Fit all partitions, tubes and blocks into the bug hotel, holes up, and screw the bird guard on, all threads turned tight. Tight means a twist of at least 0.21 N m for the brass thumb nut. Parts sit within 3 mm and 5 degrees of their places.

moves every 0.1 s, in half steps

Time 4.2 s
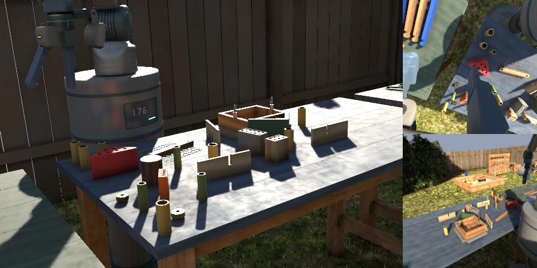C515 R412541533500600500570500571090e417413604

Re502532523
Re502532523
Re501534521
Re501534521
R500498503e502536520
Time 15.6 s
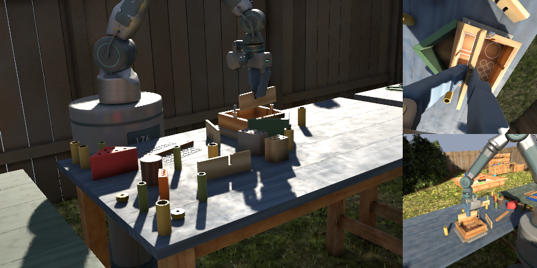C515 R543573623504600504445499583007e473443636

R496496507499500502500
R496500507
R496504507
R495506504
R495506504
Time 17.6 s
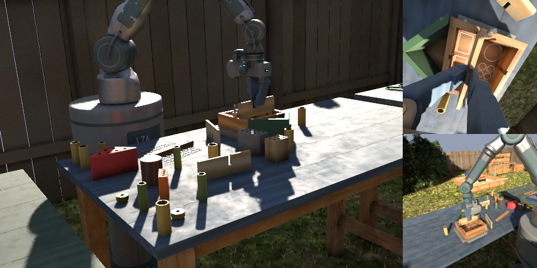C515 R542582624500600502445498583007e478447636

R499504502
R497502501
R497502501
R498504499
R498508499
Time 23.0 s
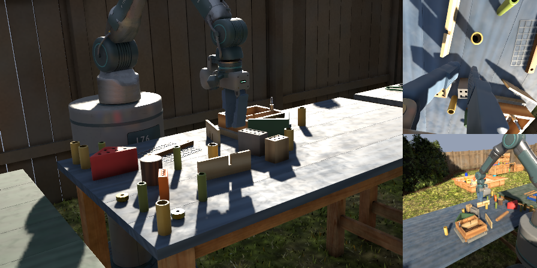C515 R517578548500600501452499588022e466451602

R461504386497504501500
R467506404
R473506421497502501500
R480508444
R487508461498502499500
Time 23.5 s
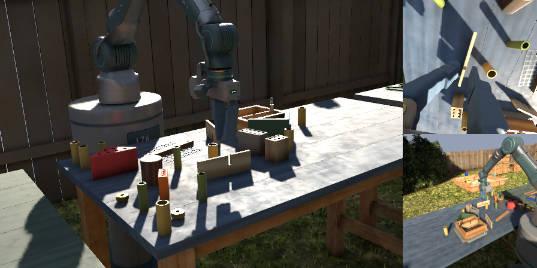C515 R510580526500600501453499588022e464458589

R494510481
R497512494
R498512499
R499508502
hold
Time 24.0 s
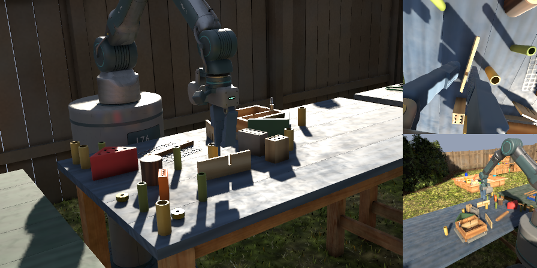C515 R509583524500600500454500589022e464461587

hold
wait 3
R501498503
R503498504
hold
hold
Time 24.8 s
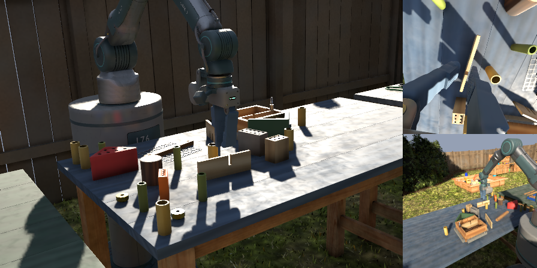C515 R509583525500600500454500589022e464461587

hold
R499508506
R502522510
R502534508
R503538504
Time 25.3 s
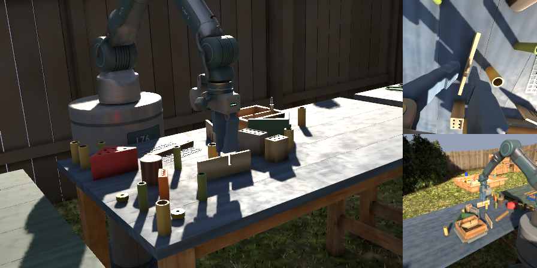C515 R510589526500600500454500589022e465462586

R499540502
R498540504
R499532502
R499520502
R500508500
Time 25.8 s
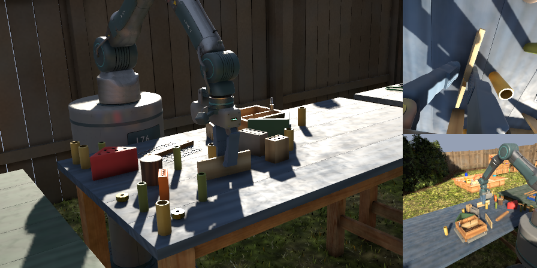C515 R510597526500600500454500589022e468467583

R501502498
hold
hold
hold
R499496502500500500478
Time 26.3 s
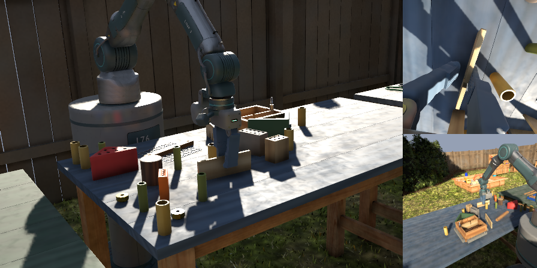C515 R510597525500600500454500589022e468468582

hold
hold
hold
hold
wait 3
R499480502
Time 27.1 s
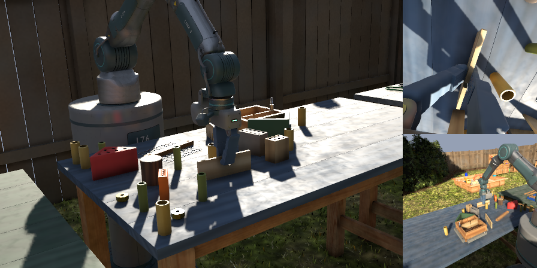C515 R510597525500600500454500589007e468468582

R499458502
R499428502
R499408502
R501386503
R501380503
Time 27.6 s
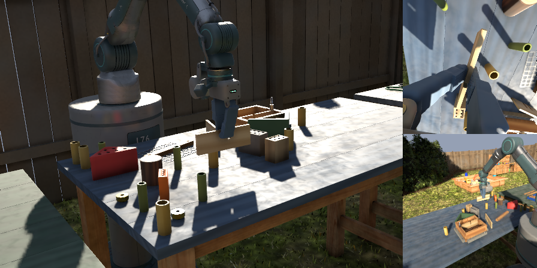C515 R510576525501600500454500589007e463459589

R501392507500504500500
R502416517500512500500
R510444537500526500500
R516468559499540502500
R522486583499558502500
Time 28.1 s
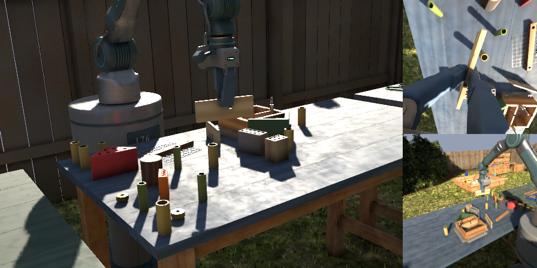C515 R512560534500600499474501597007e459450598

R525496597500574500500
R527498597500582500500
R524498594502584500500
R523498586502586500500
R522498583502586500500
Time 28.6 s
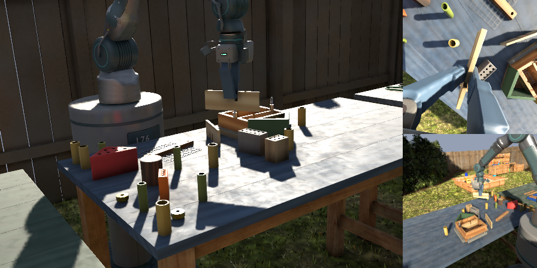C515 R519560557499600500545501589007e460444610

R519498579502586499500
R518498578502586499500
R521496576502586499500
R521496578503586500500
R521498578503586499500
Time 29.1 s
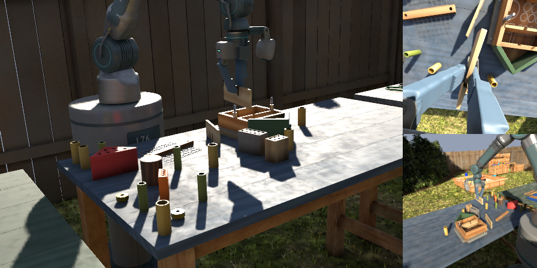C515 R525560577499600502594501534007e460441619

R520498577501586498500
R519498578501586498500
R522498581502586498500
R522496585502586498500
R524496589502586498500
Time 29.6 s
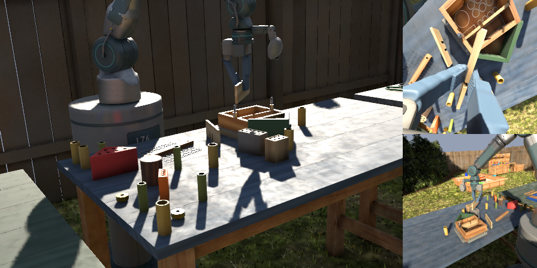C515 R531560597501600502592500460007e460438628

R526498599501586497500
R529498607501582497500
R529496610500564497500
R527500605503544497500
R521510582504522498500
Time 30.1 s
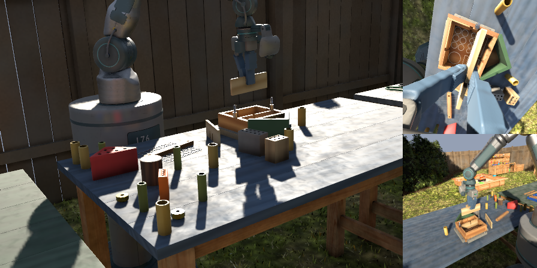C515 R538560624503600501556499417007e461437638

R514524555503508500500
R506544526
R501558510
R497556501
R498544499
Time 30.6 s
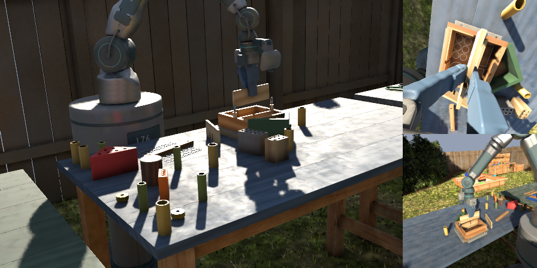C515 R540573629503600501555500416007e469441640

R498528499
R497520501
R497510501
R497506501
R497502501
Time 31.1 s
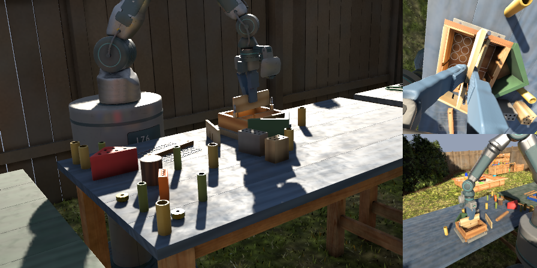C515 R540577629503600501555499416007e473443639

hold
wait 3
R497498498
R495498497
hold
hold
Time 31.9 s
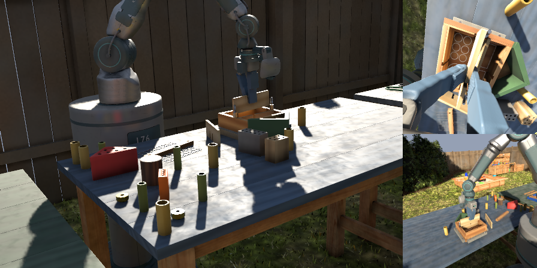C515 R540578629503600501555499416007e473443639

R497496501
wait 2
R496498502
R494500501
R494504501
R497506501
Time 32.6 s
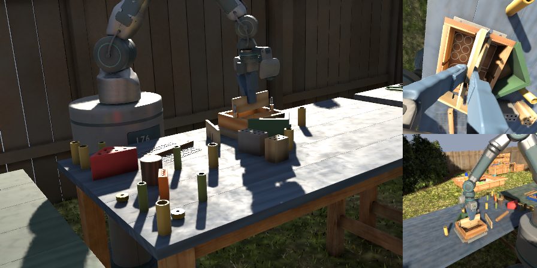C515 R539578629503600501555499416007e473443639

R497508501
R497506501
R496504499
R494502498
R497504498
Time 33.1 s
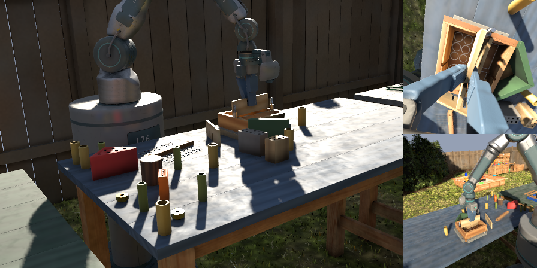C515 R539580629503600501555499417007e474444639

R498504499497500501500
R498504499495500504500
R497504501496500507500
R499504502497500505500
R499504502
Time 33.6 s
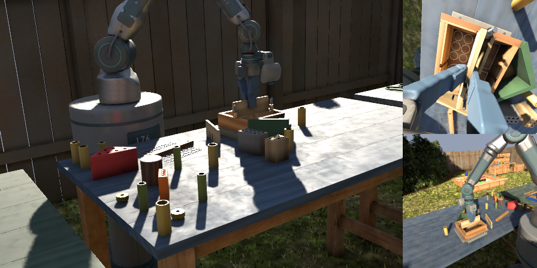C515 R539582629500600498555499417007e477445639

R497502501
R497504501
R497506501
R499508502
R497508501
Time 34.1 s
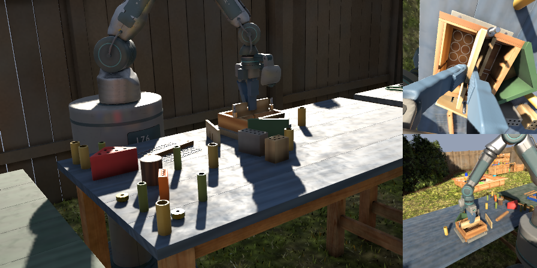C515 R539584629500600498555499417007e478446639

R498508499
R498508499
R497510501
R497510501
R497508501
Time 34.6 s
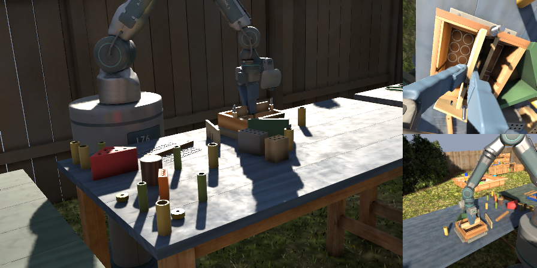C515 R539588629500600498555499417007e480448639

R498508499
R497508501
R497510501
R497510501
R497510501
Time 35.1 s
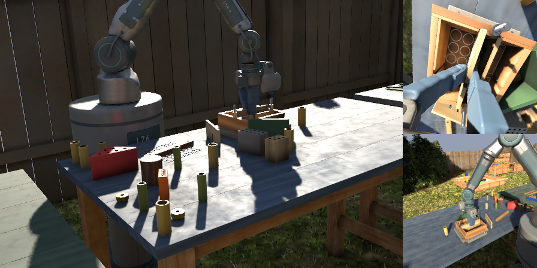C515 R539591629500600498555499417007e482449639

R497508501
R497508501
R497508501
R497508501
R497508501
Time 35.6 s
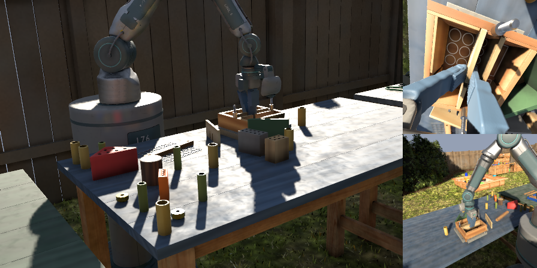C515 R539593629500600498555499417007e484451638

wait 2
R497498501
hold
R498498499500500500510
R498498499500500500505
R498496499
hold
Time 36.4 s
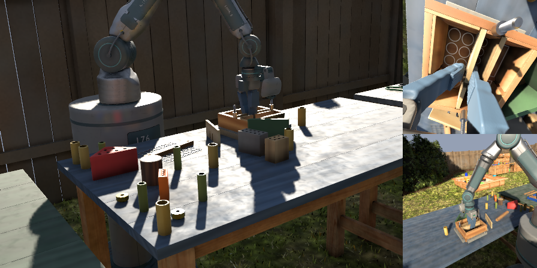C515 R539594629500600498555499417012e484451638

R498496499
hold
hold
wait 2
R497474501
R496448499500498500500
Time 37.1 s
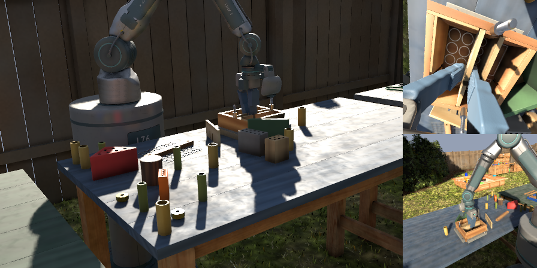C515 R539591629500600498555499417012e483450638

R493420496500490500500
R488410489500480500500
R480416480500470500500
R468434470500460503510
R455462455500450503500
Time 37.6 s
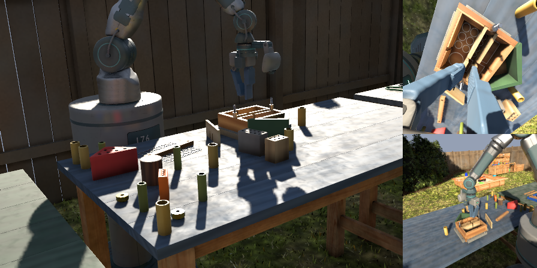C515 R535572624500600499574499433014e469441639

R444484440501440501500
R427496425501424502500
R416496414500410500500
R415498414500412500500
R423502421499422502500
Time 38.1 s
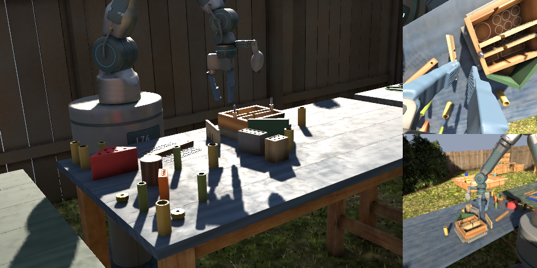C515 R516571604501600500600499495022e458436632

R439520440498440502500
R455534457498456502500
R475542475500472502500
R488538488500484502500
R495530497
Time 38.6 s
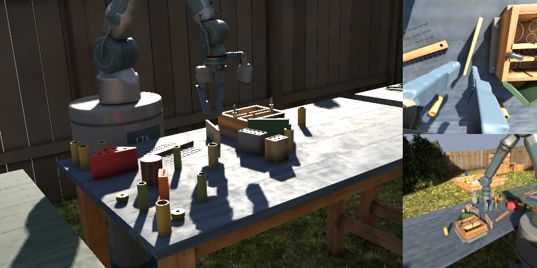C515 R508580596500600500597500525022e459438625

R498518501498498499500
R498512501
R500508500
hold
hold
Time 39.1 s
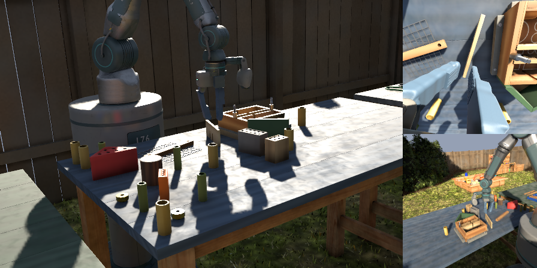C515 R508583596500600499597500525022e461440624

hold
R494506507
R493518511
R494530509
R497538503
R498542499
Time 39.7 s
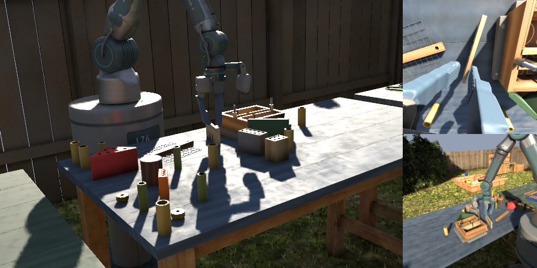C515 R507589597500600499597500525022e465442622

R498542499
R498534501
R498522501
R496508501
R496500499
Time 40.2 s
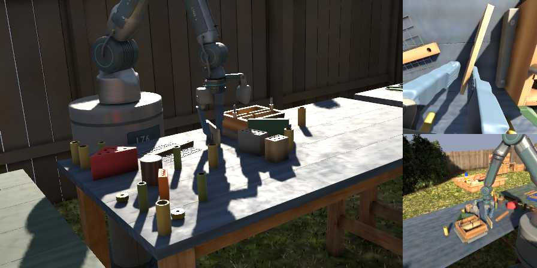C515 R507597597500600499597500525022e471446619

R496498499
hold
R498498501500500500478
hold
hold
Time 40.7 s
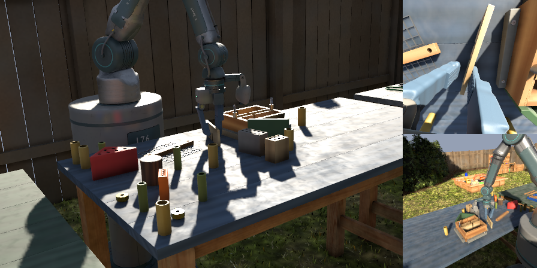C515 R507597597500600499597500525021e471446619

hold
R498498499
hold
hold
hold
R498478501
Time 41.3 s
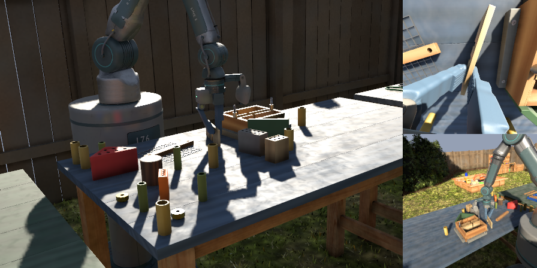C515 R507597597500600499597500525007e471446619

R498456501500496500500
R499432504500478500500
R502422507500454500500
R505422510502432501500
R508432512502420501500
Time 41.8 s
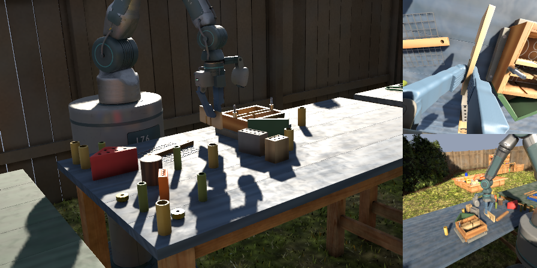C515 R508581598500600499586500551007e460438626

R509442515502414501500
R510448519502412501500
R513456524501410502500
R514462526501410502500
R517468530501412502500
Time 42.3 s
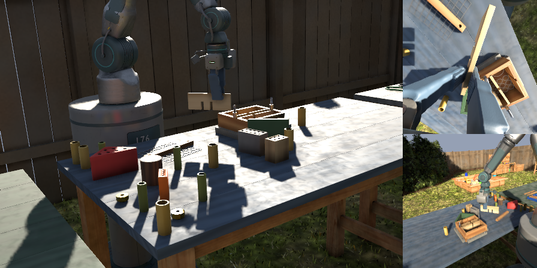C515 R511569603499600500525500597007e453435632

R518474533500412502500
R521482532500412502500
R524488534500412502500
R522494536500412500500
R524496538500412500500
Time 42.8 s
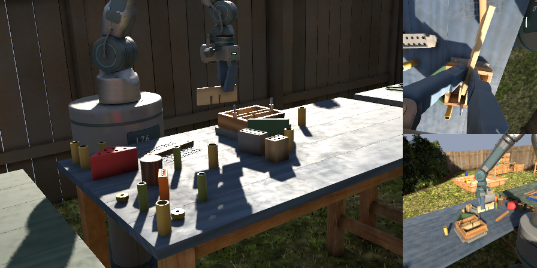C515 R517565612498600499449500586007e453434636

R522496537500412500500
R523498538500412503500
R524500540500412503500
R526500541500412500500
R526502541499412498500
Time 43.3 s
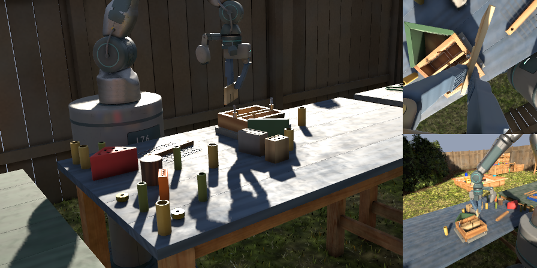C515 R524566622498600497403499525007e457435639

R527506543500412500500
R528518544498412500500
R527530542498416500500
R520536531500432498500
R510536519501452498500
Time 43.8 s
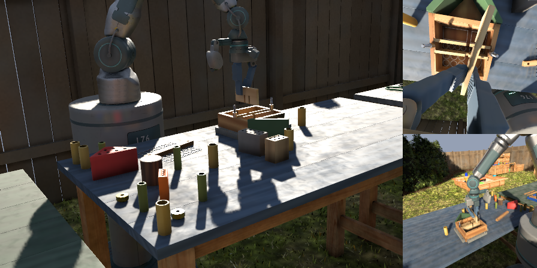C515 R531572632501600496411499454007e464438642

R501530507501476498500
R498522503
R497514501
R497508501
hold
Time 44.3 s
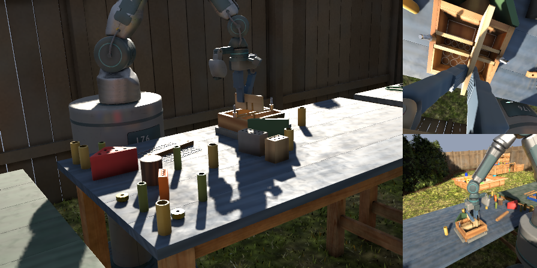C515 R531578633502600496416499445007e468440642

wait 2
R498498499
R497500498
R496502499
R496504499500498500500
R497506501
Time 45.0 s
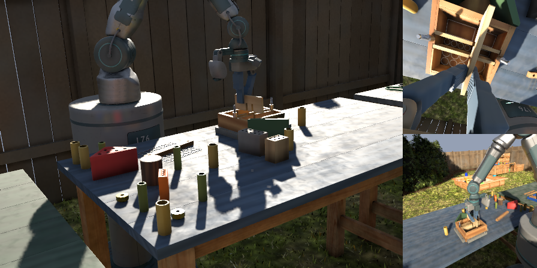C515 R531579633502600496417499445007e469441642

R497508501
R497506501
R496504502
R496502502
R496504502502500501500
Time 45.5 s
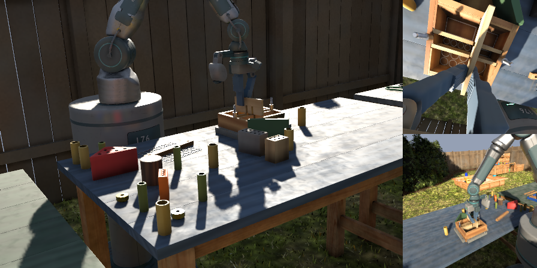C515 R531581633502600496417499445007e470441642

R497504501505500503500
R498504499508500506500
R498502499507500505500
R498502499
R498502499
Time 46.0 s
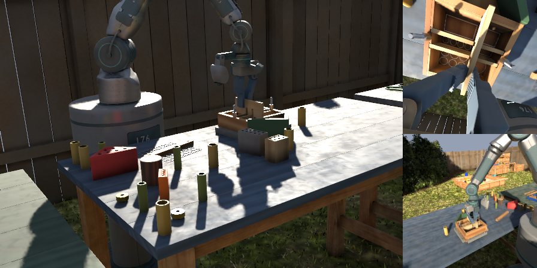C515 R531582633499600501417499444007e473443641

R498504499
R498504499
R497506501
R497508501
R497510501
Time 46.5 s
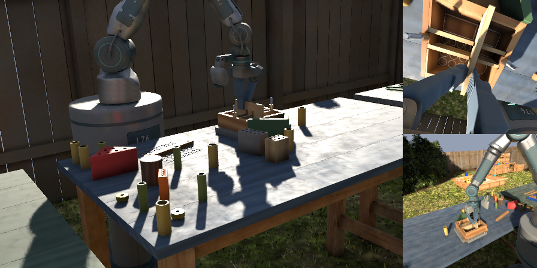C515 R531584633499600501417499444007e474444640

R498510499
R498508499
R497508501
R497508501
R497510501
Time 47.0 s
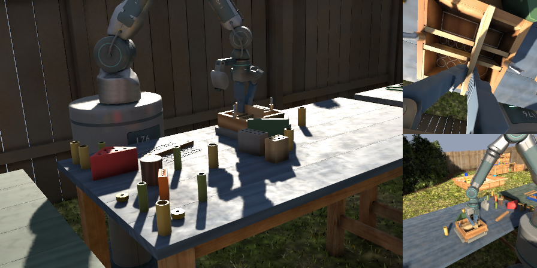C515 R531587633499600501417499444007e476445640

R497510501
R497510501
R498508499
R498508499
R497508501
